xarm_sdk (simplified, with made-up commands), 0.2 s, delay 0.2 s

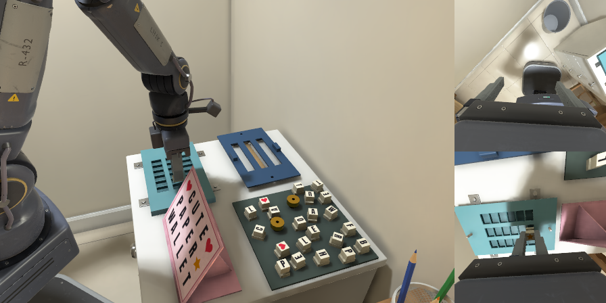R 353 -311 776, -1 0 -100, -71 -71 1, 17. L 368 168 958, 0 0 -100, 0 -100 0, 110. Base. Camera -94 -667 1226, 72 37 -58, 46 -89 -1
right.set_servo_cartesian([353.3, -310.8, 776.4, 179.7, 0.2, -45.0])
right.set_gripper_position(130)
left.set_servo_cartesian([368.3, 167.8, 958.2, -179.9, 0.1, 0.0])
left.set_gripper_position(850)
base.move(0.0, 0.0, 0.0)

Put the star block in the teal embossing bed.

right.set_servo_cartesian([353.1, -310.0, 770.3, 179.7, 0.2, -45.3])
right.set_gripper_position(100)
left.set_servo_cartesian([368.0, 167.8, 958.3, -179.9, 0.1, 0.0])
